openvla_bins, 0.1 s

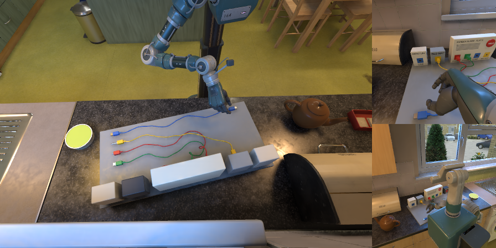R 202 -76 794, 63 45 63, -17 88 -45, 17, tips 15 24 124, 15 70 126, 7 43 74, -10 40 66, -21 39 60. Base. Camera 769, -3 -46 -89

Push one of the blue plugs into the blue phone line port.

129 124 136 127 119 111 47 128 128 128 128 128 128 128 128 128 128 128 128 128 128 128 128 128 128
